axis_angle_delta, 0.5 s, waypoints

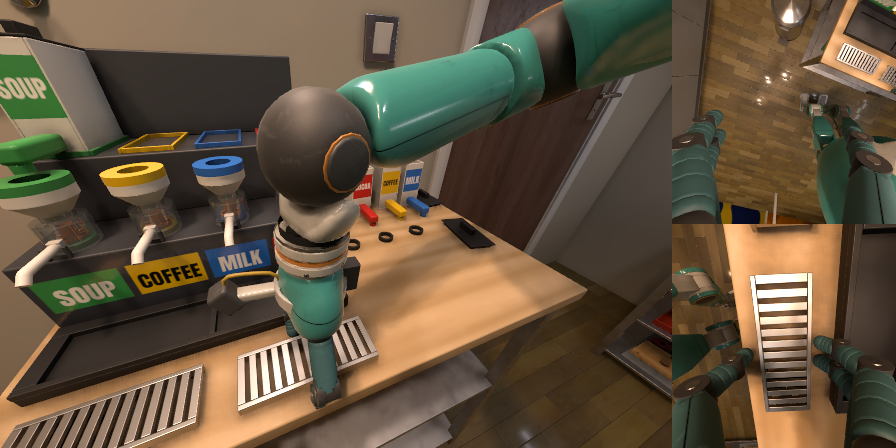R 314 -120 17, 4 7 -100, 95 -30 2, 66, tips 0 -43 146, 12 40 146, -12 40 147. L 265 339 361, 0 0 -100, 0 -100 0, 126, tips 0 75 145, 12 -74 147, -12 -74 147. Base. Head -38 31. Camera 178 -55 286, 67 -52 -52, -61 -79 0

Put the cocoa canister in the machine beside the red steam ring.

right position: 2.3 0.2 8.0; rotation: -0.16 0.04 0.99 11.5; gripper: 6.2; thumb: 0.0 0.3 -0.1; index: 0.0 -0.2 0.0; middle: 0.0 -0.1 0.0
left position: 0.0 0.0 0.0
base: 0.0 0.0 0.0
